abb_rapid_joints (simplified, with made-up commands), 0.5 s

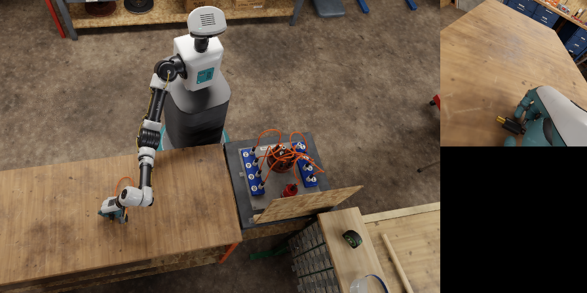R joints 50 33 50 -15 -94 99, 503 -646 849, 17 -9 -98, -50 -86 0, 18, tips 17 23 107, 17 68 108, 6 44 74, -10 40 66, -21 39 59. Torso joints 272. Base. Camera 1003 -498 2387, -37 27 -89, 43 90 10
MoveAbsJ [50.5,33.2,49.6,-15.1,-93.8,98.6], v10, fine, tool0;
g_MoveTo 18.4;
Set_thumb [16.7,22.6,106.5];
Set_index [17.4,68.3,107.8];
Set_middle [6.4,43.7,74.0];
Set_ring [-9.7,40.3,65.9];
Set_little [-21.0,38.9,59.2];
Set_torso [271.8];
Set_base [0.0,0.0,0.0];

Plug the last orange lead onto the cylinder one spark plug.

MoveAbsJ [50.3,33.1,49.5,-15.5,-93.6,98.8], v10, fine, tool0;
g_MoveTo 7.8;
Set_thumb [17.6,29.1,106.6];
Set_index [18.6,58.8,108.0];
Set_middle [6.4,43.7,74.1];
Set_ring [-9.8,40.1,65.9];
Set_little [-21.5,39.2,58.6];
Set_base [0.0,-0.1,0.0];
